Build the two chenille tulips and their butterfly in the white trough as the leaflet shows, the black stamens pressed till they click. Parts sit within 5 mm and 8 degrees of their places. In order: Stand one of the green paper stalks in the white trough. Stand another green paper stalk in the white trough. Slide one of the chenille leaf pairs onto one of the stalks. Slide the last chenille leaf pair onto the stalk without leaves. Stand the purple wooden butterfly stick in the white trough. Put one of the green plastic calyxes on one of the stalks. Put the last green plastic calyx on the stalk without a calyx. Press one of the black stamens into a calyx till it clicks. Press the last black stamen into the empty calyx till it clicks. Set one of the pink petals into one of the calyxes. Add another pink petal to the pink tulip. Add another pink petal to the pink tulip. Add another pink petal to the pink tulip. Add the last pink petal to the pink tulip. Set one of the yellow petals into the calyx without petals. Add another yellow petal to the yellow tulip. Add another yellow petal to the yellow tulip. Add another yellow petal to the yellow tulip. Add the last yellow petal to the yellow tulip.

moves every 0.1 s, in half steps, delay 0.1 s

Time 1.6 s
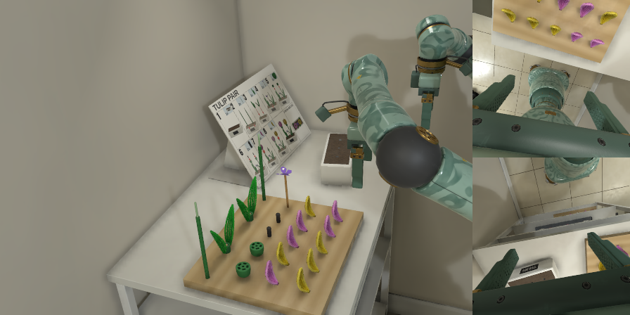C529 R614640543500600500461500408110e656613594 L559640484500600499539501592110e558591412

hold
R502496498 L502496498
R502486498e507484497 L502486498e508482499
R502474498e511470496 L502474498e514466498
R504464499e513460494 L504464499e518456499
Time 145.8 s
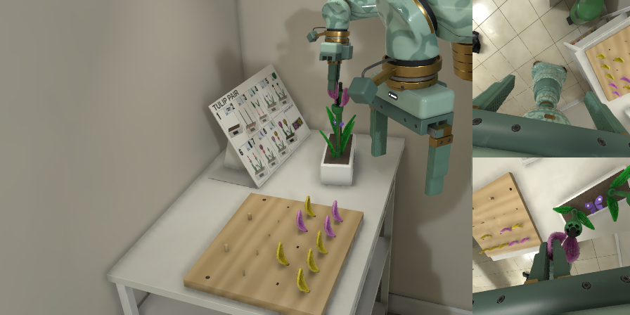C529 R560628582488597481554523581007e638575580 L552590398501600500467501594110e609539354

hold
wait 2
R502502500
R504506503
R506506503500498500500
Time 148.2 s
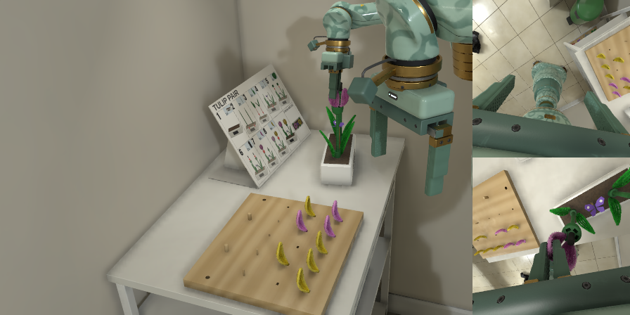C529 R561634582488597480553523582007e638576580 L552590398501600500467501594110e609539354

hold
hold
hold
hold
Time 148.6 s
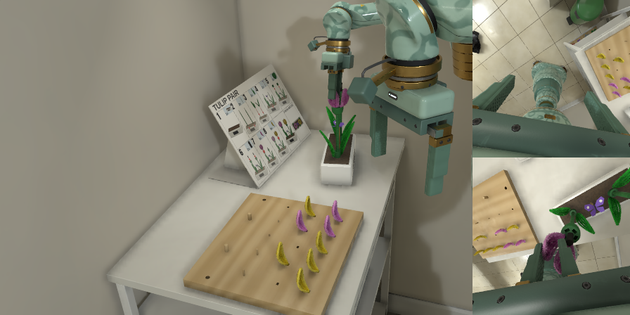C529 R561634582488597480553523582022e638576580 L552590398501600500467501594110e609539354

R502480502e500500500
R505456505e502490498
R506436503500498500500e498478498
R503432492502492498500e496472497
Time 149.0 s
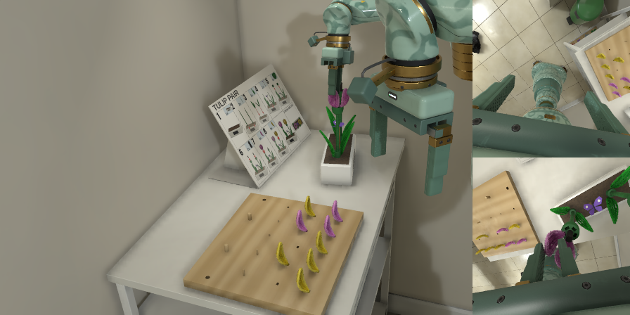C529 R561630583488597481553523582022e639575580 L552590398501600499467501594110e609539354

R498454465505476497500e486476500
R491486436509458495500e475484502
R483516418511448496500e467496505
R482536412513444496503e461502506
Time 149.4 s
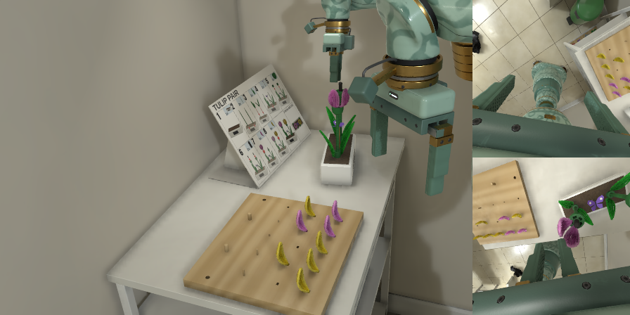C529 R561620576493598483538518591022e636571579 L552590398501600499467501594110e609539354

R484548412512446498500e452510506
R484554414512446500500
R481556418512448502500
R483558420512450502500
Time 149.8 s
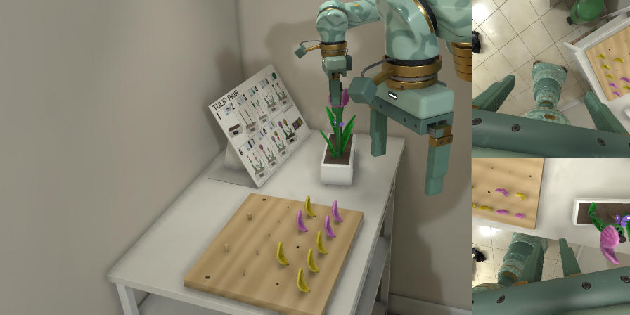C529 R557630556500600492498508600025e626572581 L552590398501600499467501594110e609539354

R483562422512450502500
R481564422510452504500
R482564424509454506500
R482564424509454506500
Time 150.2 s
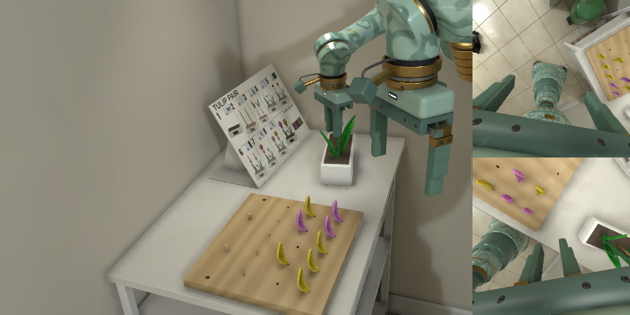C529 R553644539500600501460499592025e610576580 L552590398501600499467501594110e609539354

R480566426509454508500
R482568426509454508500
R482570426507454509500
R482572428507456509500
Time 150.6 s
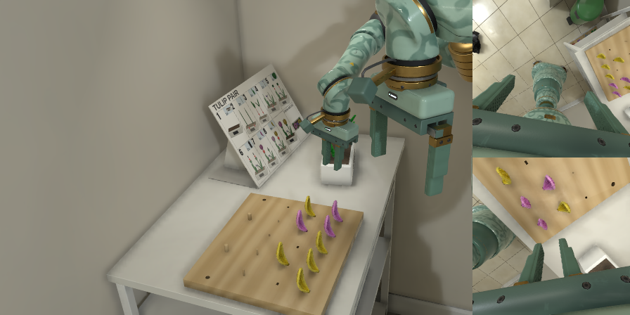C529 R549659522494600507431491572025e592586575 L552590398501600499467501594110e609539354

R484570438507462509500
R487564447505468509500
R490548464501478506500
R495534481500488502500
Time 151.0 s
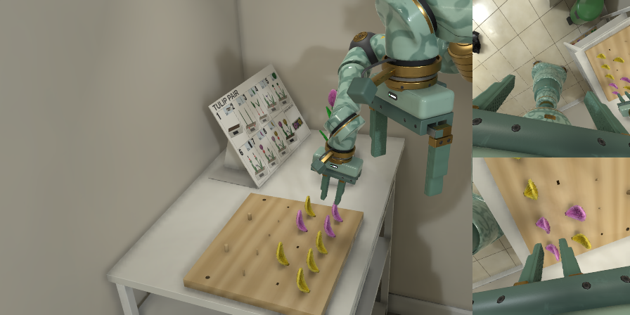C529 R546674508486599509414483548025e579598567 L552590398501600499467501594110e609539354

R499516496
R500504500
R500500500500500502500
hold
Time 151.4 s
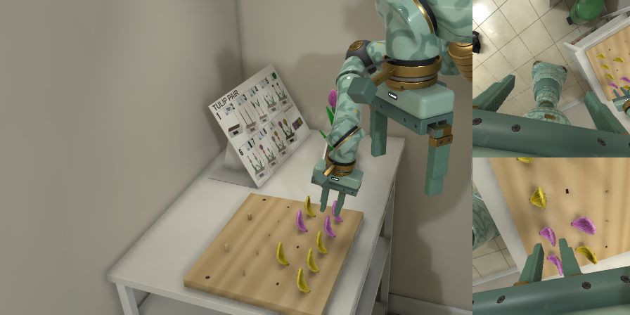C529 R545679506485599508411483543025e577601565 L552590398501600499467501594110e609539354

hold
R499512504500502500500
R497528506500504502500e495504495
R495538505
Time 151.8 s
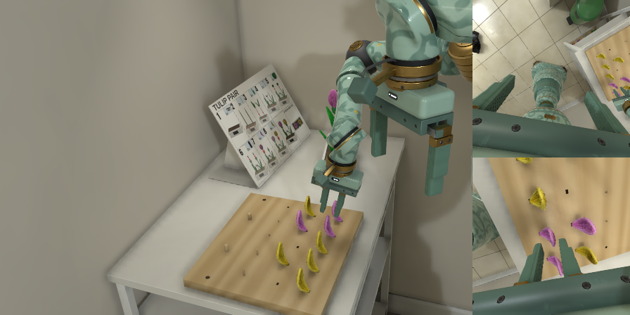C529 R545680506484598508412482544025e577601565 L552590398501600500467501594110e609539354

R493536503
R497530504
R498518502
R500508500
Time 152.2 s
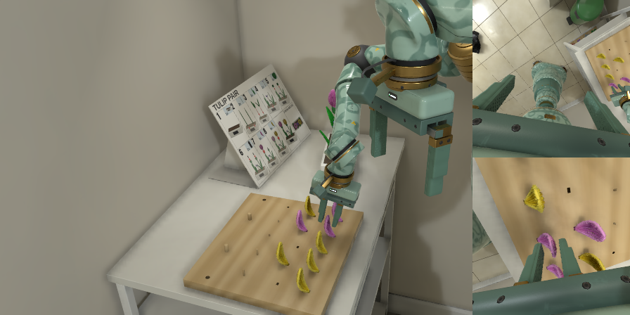C529 R544688507484598508413482545025e576604563 L552590398501600500467501594110e609539354

R500502500
hold
R500498500500502500482
hold
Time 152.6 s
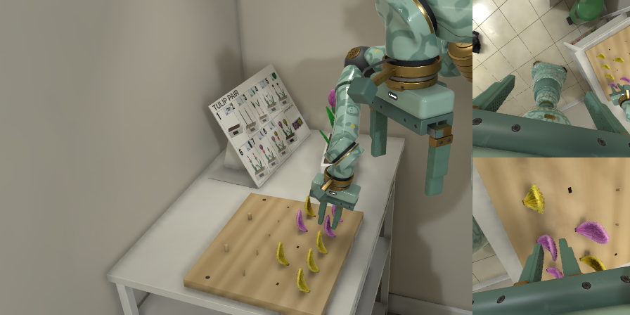C529 R544689507484598508413482545025e576604563 L552590398501600500467501594110e609539354

hold
R502500500500500500497
hold
hold
R502480500500500500505
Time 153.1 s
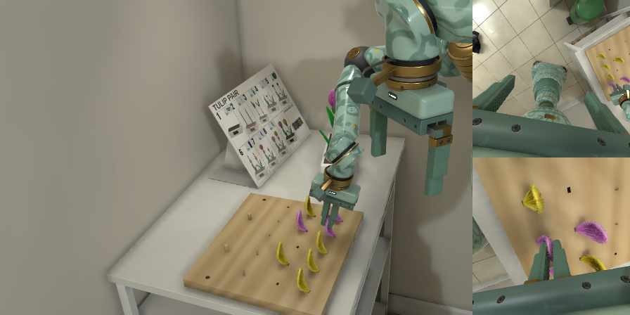C529 R544689507483598508413482546007e576604563 L552590398501600500467501594110e609539354

R502454502
R505428509500508500500
R509412522500516500500
R512408537500528500500
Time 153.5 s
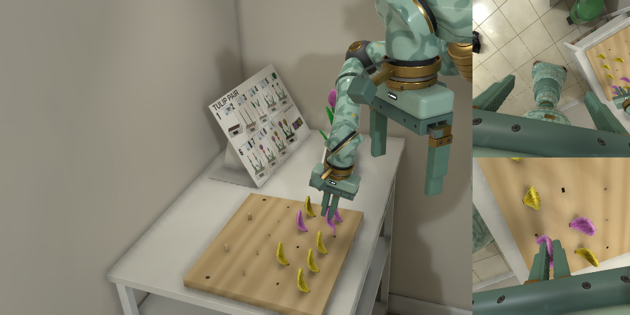C529 R544680508483598508414481548007e578600565 L552590398501600500467501594110e609539354

R516410549500538498500
R519412556500544498500
R522412561502546500500
R524416565502548500500
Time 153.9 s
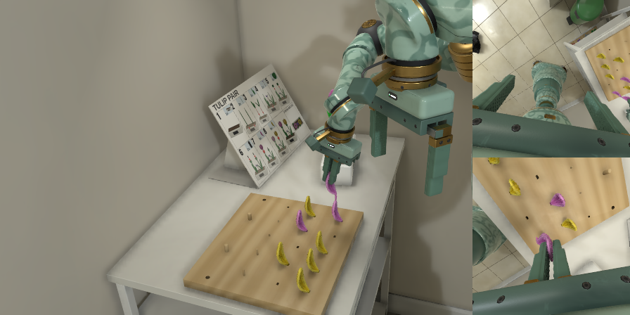C529 R547660517486598512429482568007e587589573 L552590398501600500467501594110e609539354

R523418567500552498500
R523418567500554498500
R525422569502554500500
R526422571502556500500e561480512
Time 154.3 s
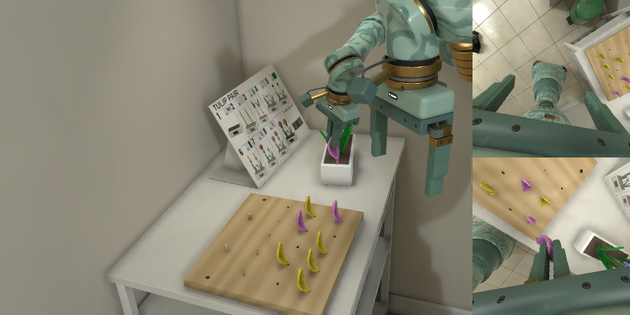C529 R552642532491598517459481589007e601580578 L552590398501600500467501594110e609539354

R526424571500556498500
R528428574500558498500
R528430576502560498500
R529432578502564498500
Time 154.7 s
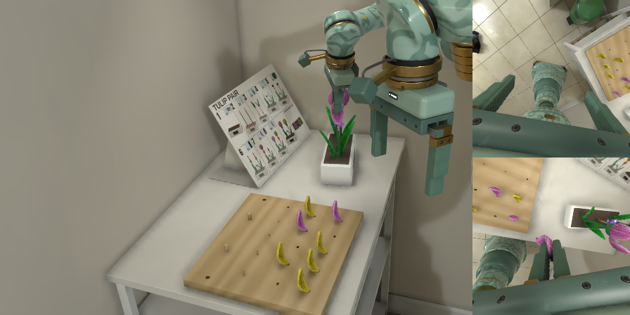C529 R557626547499598519499481598007e614575581 L552590398501600500467501594110e609539354

R529436580500566498500
R531442582500568498500
R532450587502570498500
R533466591502572498500
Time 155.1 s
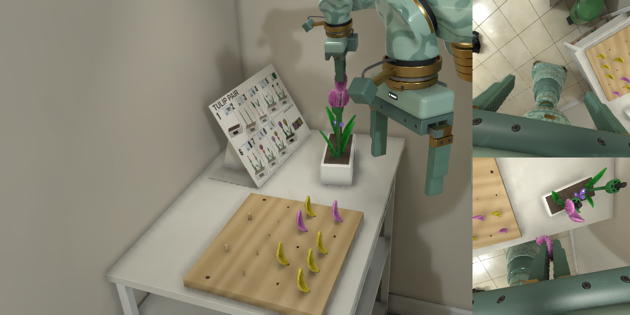C529 R563612565509598518546480587007e625569580 L552590398501600500467501594110e609539354

R533486593502574498500
R530522584503568496500
R525556569503556496500
R515574545502538498500
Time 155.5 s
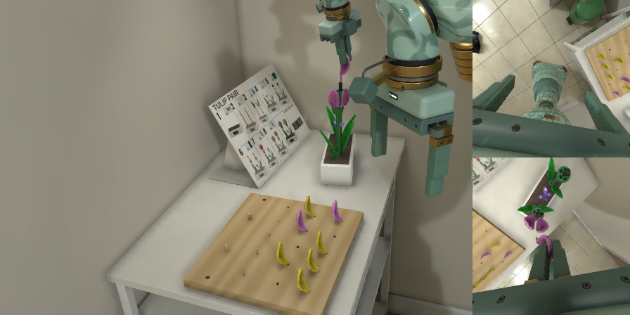C529 R570610584518598511583479551007e631566579 L552590398501600500467501594110e609539354

R508578526502520500500
R504560511502508500500
R502536502
R500518500
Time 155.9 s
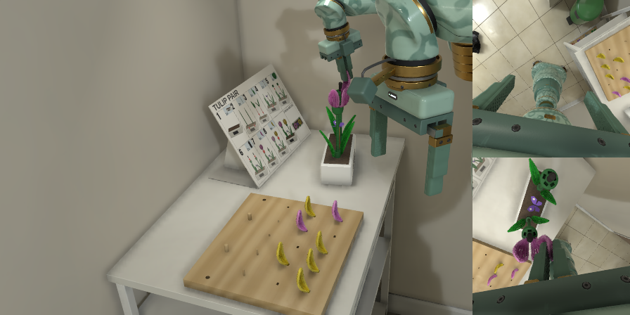C529 R573625591521598507591478535007e633573580 L552590398501600500467501594110e609539354

R500508500502500500500
R502504500
hold
hold
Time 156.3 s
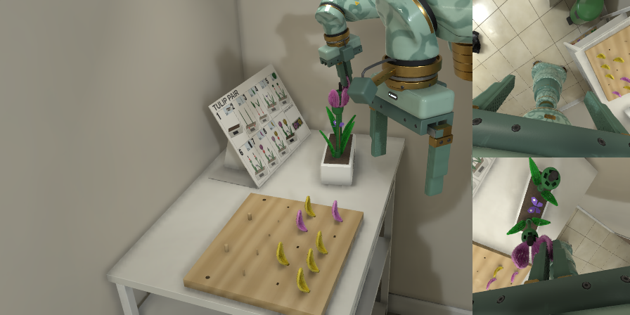C529 R573628591520598508591478534007e633574580 L552590398501600500467501594110e609539354

R500498500
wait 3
R500500502
R498502502500498500500
R496504501498496500500
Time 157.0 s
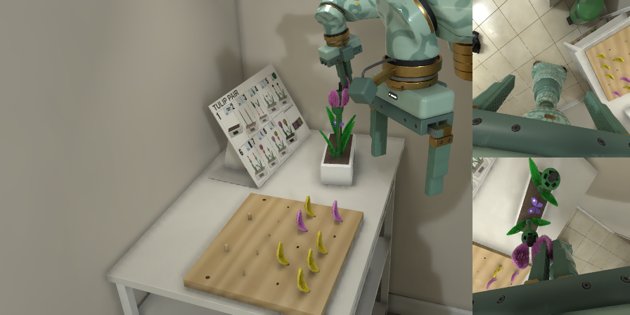C529 R572628591520598508591478534007e633574580 L552590398501600500467501594110e609539354

R495504503498496500500
R498504502500496500500
R500504498
R501506496e502508500
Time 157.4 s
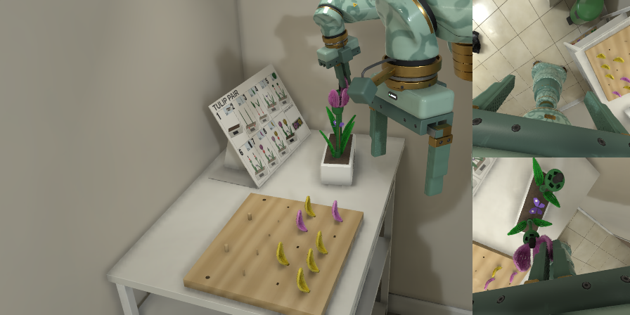C529 R571629591520598508590478537007e632574581 L552590398501600499467501594110e609539354

R503508496e502510500
R500508498e502506500
R500508500e498508502
R502508502e496506501
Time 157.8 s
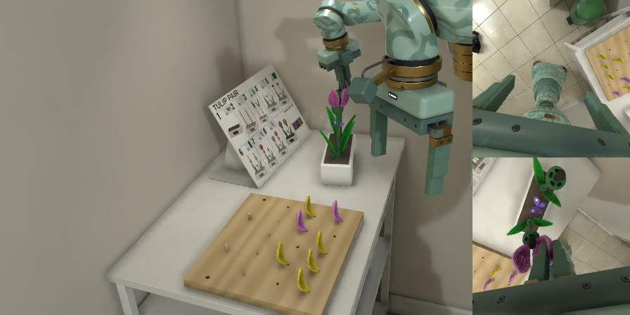C529 R572631591520598508590478537007e632576581 L552590398501600500467501594110e609539354

R502506500
R502508500
R500508500
R500508500
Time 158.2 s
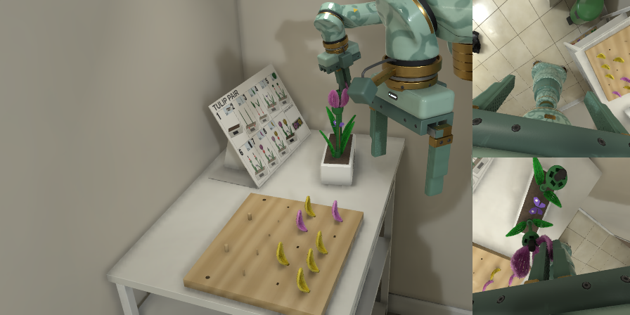C529 R572633591520598508590478537007e632577581 L552590398501600500467501594110e609539354

R500508500
hold
hold
R500500498
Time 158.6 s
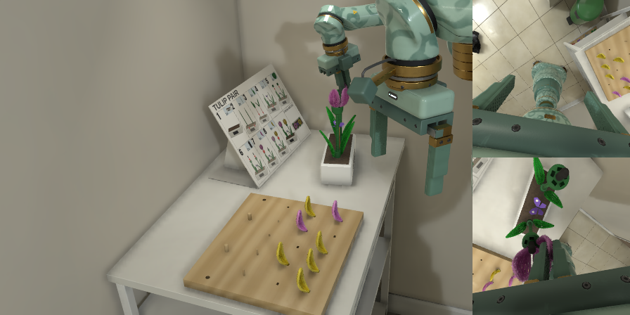C529 R572634591520598508590478537007e632578581 L552590398501600500467501594110e609539354

hold
hold
hold
R502500500500500500515
hold
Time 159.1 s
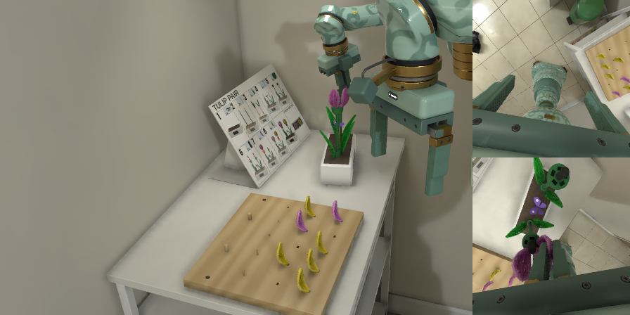C529 R572634591520598508590478537007e632578581 L552590398501600500467501594110e609539354

hold
hold
hold
hold
R496478497
